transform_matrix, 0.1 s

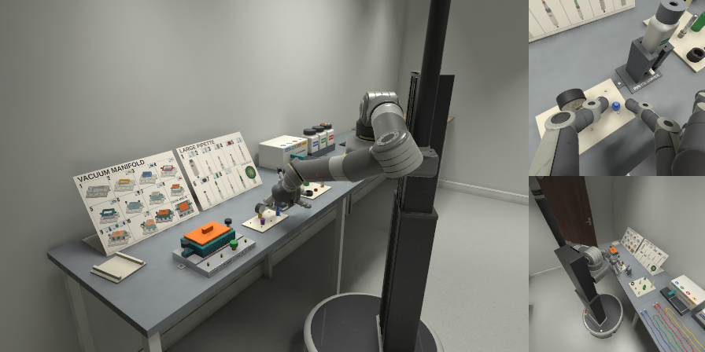R 423 -1 859, 35 -57 -74, -85 -52 0, 28, tips 0 -26 176, 30 125 157, 0 24 178, -30 125 157. Base. Camera 171 1300 1467, 22 -91 -34, -97 -23 -1
matrix: 0.387 -0.853 0.349 0.423 -0.631 -0.521 -0.574 -0.001 0.672 0.001 -0.741 0.859; gripper: 0.028; thumb: 0.000 -0.026 0.176; index: 0.030 0.125 0.157; middle: 0.000 0.024 0.178; ring: -0.030 0.125 0.157
base: 0.000 0.000 0.000

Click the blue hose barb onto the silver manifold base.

matrix: 0.387 -0.853 0.350 0.423 -0.632 -0.522 -0.573 -0.001 0.672 0.001 -0.741 0.843; thumb: 0.000 -0.027 0.175
base: 0.000 0.000 -0.001
